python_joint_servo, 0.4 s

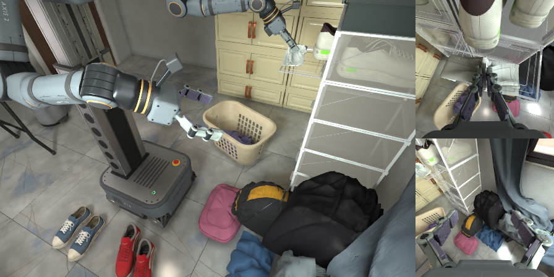R joints 8 29 97 67 -55 141, 616 -237 1019, 68 53 -50, 59 -81 -5, 106. L joints 20 18 77 7 -58 15, 667 380 923, 63 19 -75, 28 -96 0, 6. Torso joints 810. Camera 801 -596 1348, -36 62 -70, 89 45 -7
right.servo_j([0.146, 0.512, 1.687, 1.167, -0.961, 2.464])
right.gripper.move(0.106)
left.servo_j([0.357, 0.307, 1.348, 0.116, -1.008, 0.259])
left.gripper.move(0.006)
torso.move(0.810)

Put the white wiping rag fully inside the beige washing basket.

right.servo_j([0.145, 0.513, 1.688, 1.166, -0.961, 2.465])
left.servo_j([0.198, 0.543, 1.589, 0.248, -1.115, 0.425])
left.gripper.move(0.000)
